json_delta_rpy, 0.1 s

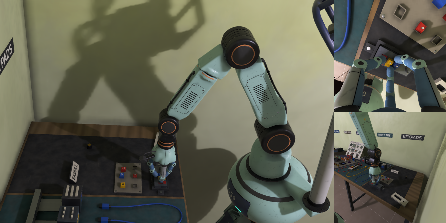R 333 -131 882, 1 -1 -100, -33 -94 0, 23, tips 0 -20 147, 17 10 147, -17 10 146. Base. Camera 841 827 1883, -39 -74 -55, -91 40 11

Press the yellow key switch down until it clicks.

{"arm": {"grip": 0.18}}
